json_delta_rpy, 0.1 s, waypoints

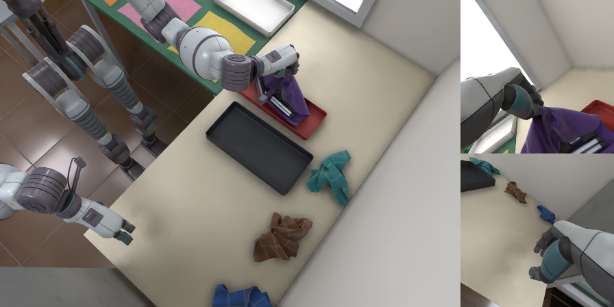R 458 -272 112, -1 0 -100, 100 8 -1, 39, tips 21 28 153, 30 88 155, 6 88 155. L 550 437 160, 14 46 -88, -21 -85 -48, 0, tips 21 -48 154, 31 -64 155, 6 -62 155. Base. Camera 784 -165 1047, -22 27 -94, 78 63 0

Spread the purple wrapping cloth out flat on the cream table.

{"right": {"position": {"x": -0.2, "y": 0.0, "z": -0.2}, "grip": 0.32, "thumb": {"thumb_x": 0.2, "thumb_y": 0.3, "thumb_z": 0.0}, "index": {"index_x": 0.0, "index_y": 0.1, "index_z": 0.0}, "middle": {"middle_x": 0.0, "middle_y": 0.1, "middle_z": 0.0}}, "left": {"position": {"x": -0.4, "y": -0.5, "z": 14.0}, "rotation": {"roll": 3.2, "pitch": -1.0, "yaw": -3.4}, "thumb": {"thumb_x": 2.8, "thumb_y": -21.6, "thumb_z": -7.3}, "index": {"index_x": -2.1, "index_y": 14.7, "index_z": -5.7}, "middle": {"middle_x": 1.0, "middle_y": 5.3, "middle_z": -2.6}}, "base": {"forward": 0.0, "left": 0.2, "turn_left": 0.0}}
